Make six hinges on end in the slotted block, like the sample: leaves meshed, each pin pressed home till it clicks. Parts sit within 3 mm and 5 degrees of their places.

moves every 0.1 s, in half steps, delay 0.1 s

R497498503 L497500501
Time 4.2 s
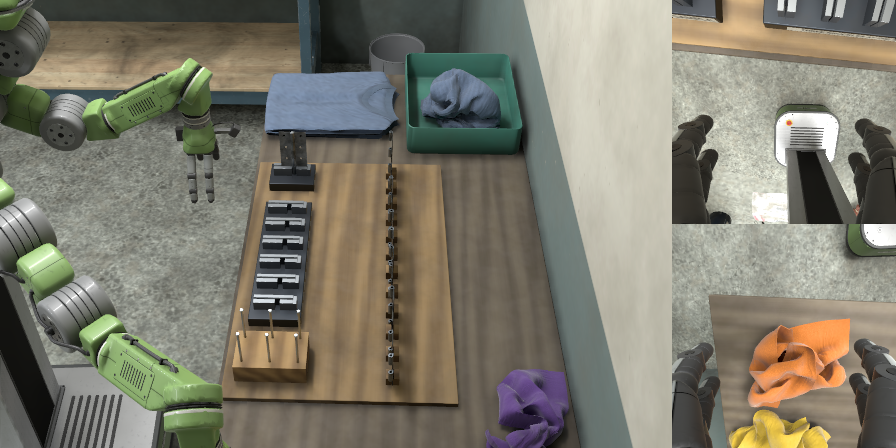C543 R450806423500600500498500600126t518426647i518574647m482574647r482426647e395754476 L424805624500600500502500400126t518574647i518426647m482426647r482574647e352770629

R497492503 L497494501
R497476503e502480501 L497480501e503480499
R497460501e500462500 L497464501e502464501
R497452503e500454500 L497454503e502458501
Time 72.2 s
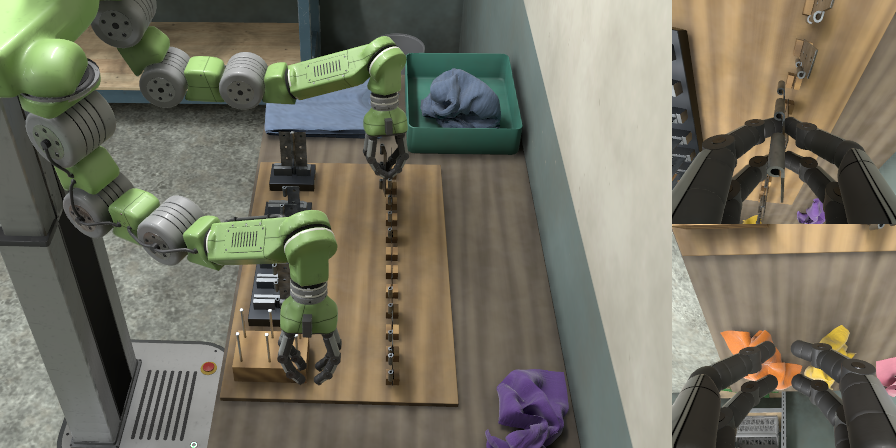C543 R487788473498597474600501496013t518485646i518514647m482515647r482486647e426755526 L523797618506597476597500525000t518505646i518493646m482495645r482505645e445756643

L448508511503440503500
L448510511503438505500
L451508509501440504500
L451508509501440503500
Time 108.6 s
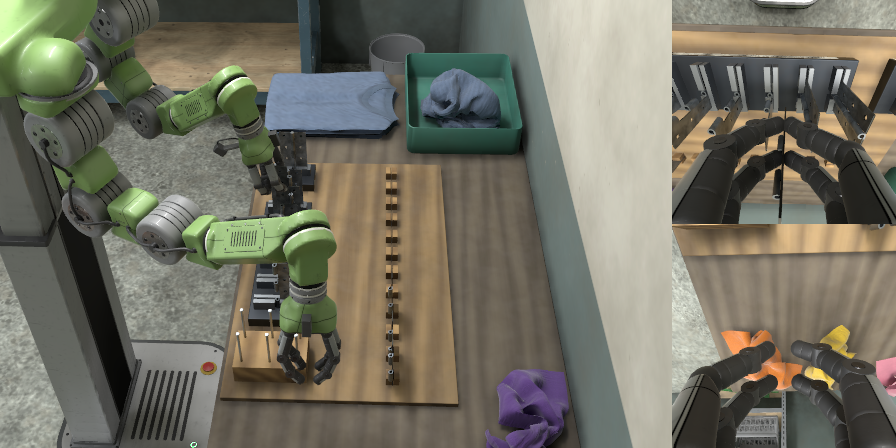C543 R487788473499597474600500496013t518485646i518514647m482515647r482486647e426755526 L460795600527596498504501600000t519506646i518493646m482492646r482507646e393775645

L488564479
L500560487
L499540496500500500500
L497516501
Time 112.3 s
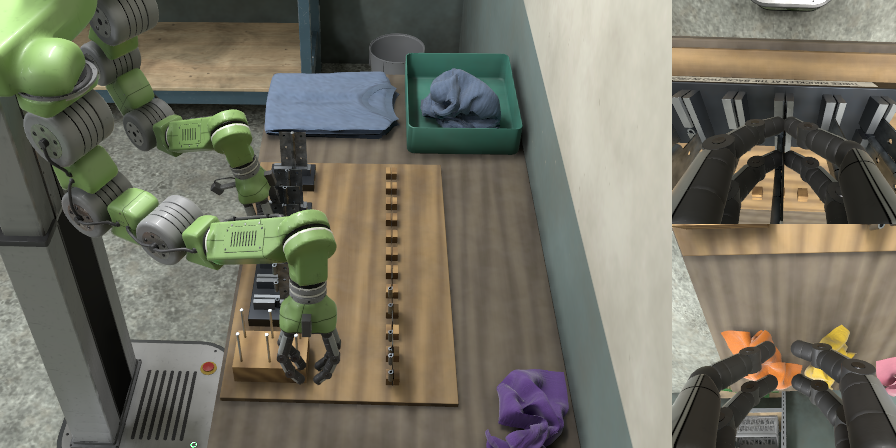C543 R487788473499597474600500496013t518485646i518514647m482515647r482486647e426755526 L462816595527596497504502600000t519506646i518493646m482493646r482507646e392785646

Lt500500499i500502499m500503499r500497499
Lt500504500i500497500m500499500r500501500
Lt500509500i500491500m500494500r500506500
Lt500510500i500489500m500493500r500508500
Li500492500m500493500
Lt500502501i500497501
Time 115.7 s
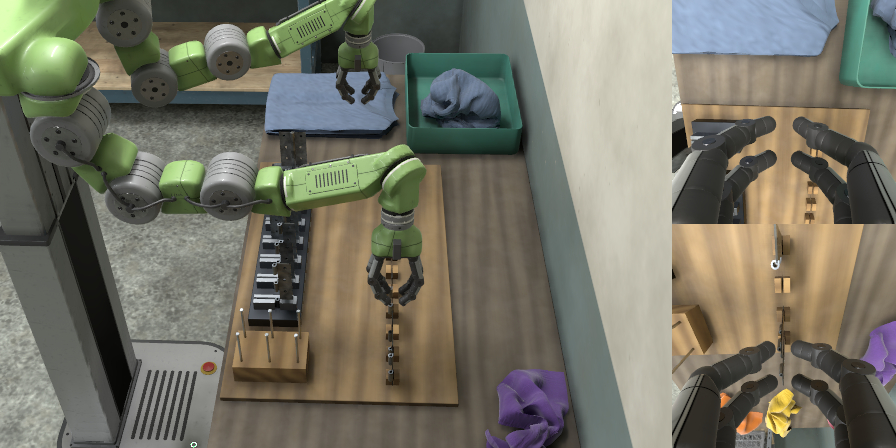C543 R526796524499597474600500495013t518485646i518514647m482515647r482486647e450747546 L511788678500600506600500496014t519515647i518485647m482485647r482515646e438747659

hold
hold
L497498497
L497498495
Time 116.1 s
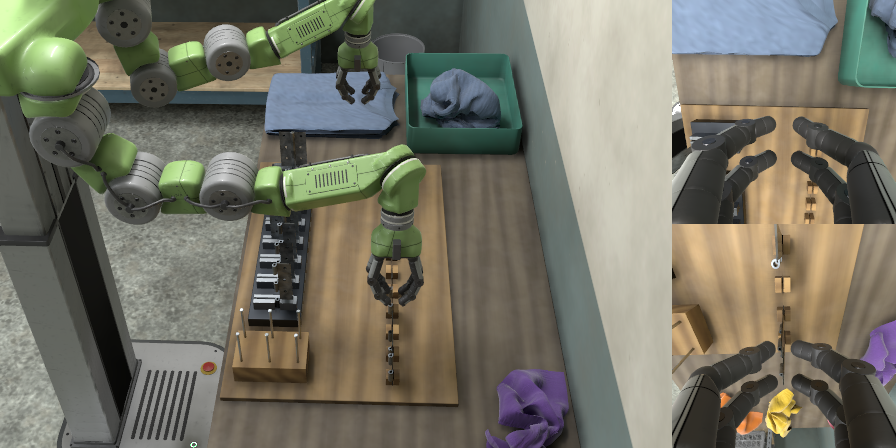C543 R525796524499597474600500495013t518485646i518514647m482515647r482486647e450747546 L511788678501600507600500496014t519515647i518485647m482485647r482515646e438747659

hold
hold
hold
R498518499
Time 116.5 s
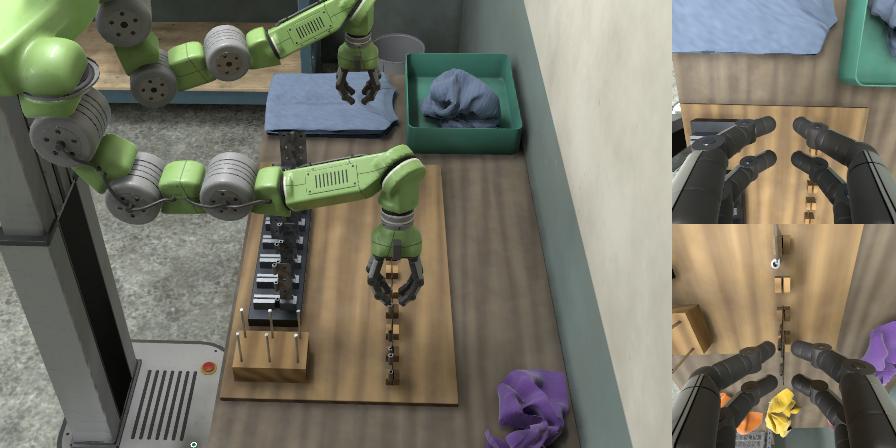C543 R525796524499597474600500495013t518485646i518514647m482515647r482486647e450747546 L511788677501600507600500496014t519515647i518485647m482485647r482515646e438747659

R498542499
R498562499
R498572499
R497574501
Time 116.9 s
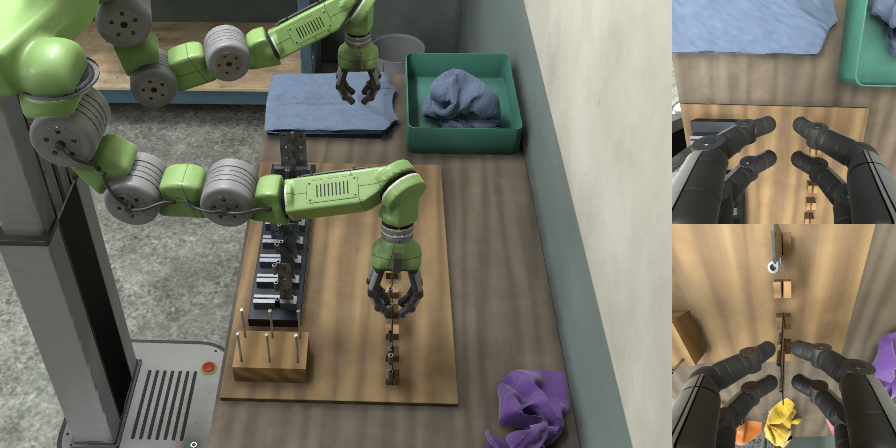C543 R526809524498597474600500495013t518485646i518514647m482515647r482486647e449753546 L511788677501600507600500496014t519515647i518485647m482485647r482515646e438747659

R497566501
R496552501
R496538499
R496520499
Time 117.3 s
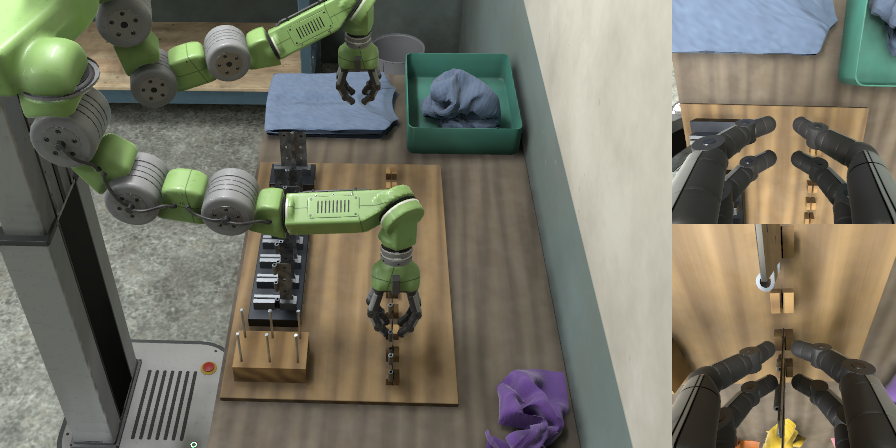C543 R526821524498597474600500495013t518485646i518514647m482515647r482486647e449757546 L511788677501600507600500496014t519515647i518485647m482485647r482515646e438747659

hold
R497498501
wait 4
R497498501
hold
hold
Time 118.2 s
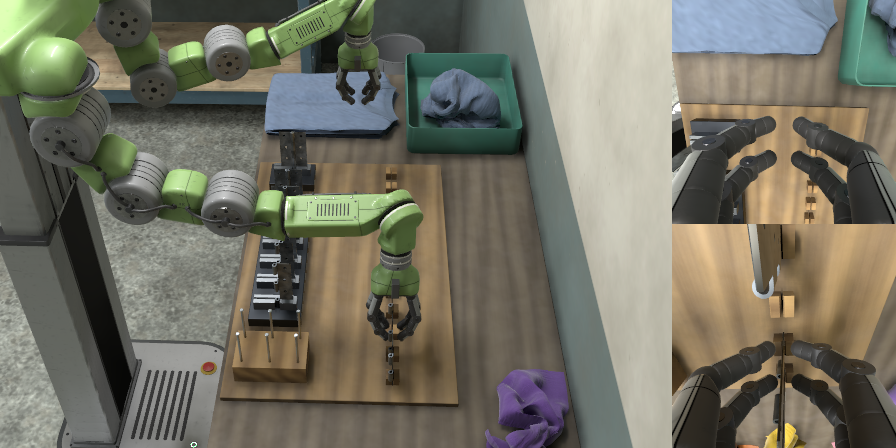C543 R526822524499597474600500495013t518485646i518514647m482515647r482486647e449758546 L511788677501600507600500496014t519515647i518485647m482485647r482515646e438747659

hold
Rt500504500i500495500m500495500r500505500
hold
Rt500504500i500495500m500495500r500505500
Rt500504500i500495500m500495500r500506500
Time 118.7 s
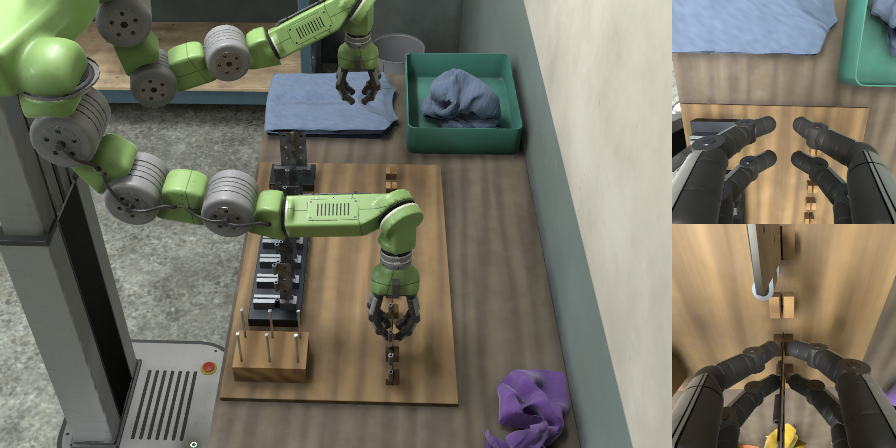C543 R526822524499597474600500495006t518489646i518511647m482511647r482489647e449758546 L511788677501600507600500496014t519515647i518485647m482485647r482515646e438747659

Rt500504500i500495500m500495500r500505500
Rt500504501i500495500m500495500r500505500
Rt500504501m500499500r500501500
Rt500502499i500496498m500494497r500506497
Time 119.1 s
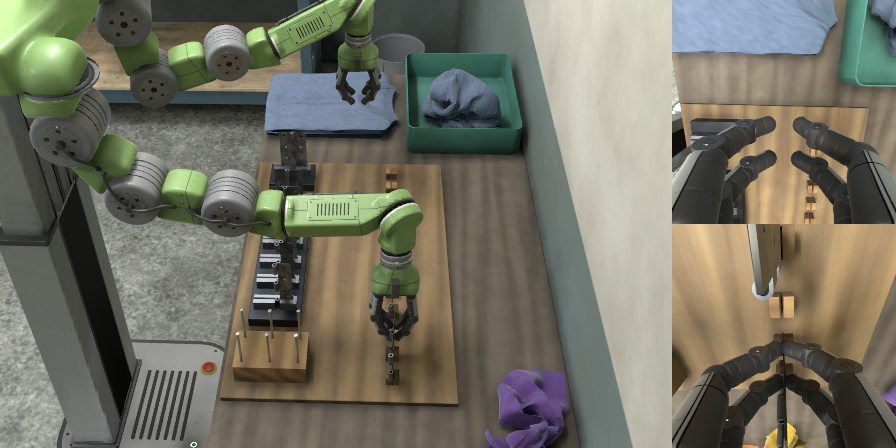C543 R526821524499597474600500495000t518493647i518507648m482508648r482493648e449758546 L511788677501600507600500496014t519515647i518485647m482485647r482515646e438747659

R496484499t500502498i500494497m500493497r500507497
R496456499r500507497
R498428499m500494497
R497408501i500496498
